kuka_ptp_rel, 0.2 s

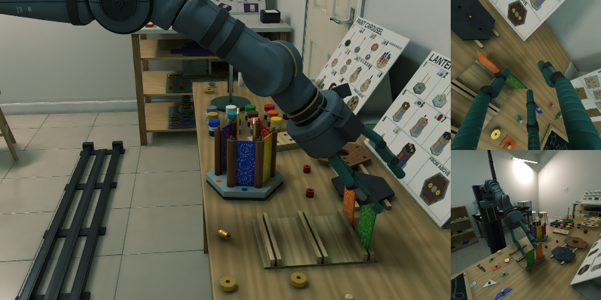R joints 22 -12 82 42 19 18 56, 902 -143 959, 67 0 -74, 74 -1 67, 72. Torso joints 892. Base. Camera 564 -799 1360, 9 90 -43, 99 -10 0

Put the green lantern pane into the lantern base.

PTP_REL {A1 0.29, A2 -0.33, A3 -0.22, A4 0.39, A5 0.25, A6 -0.24, A7 -0.10}
GRIP(56.5)
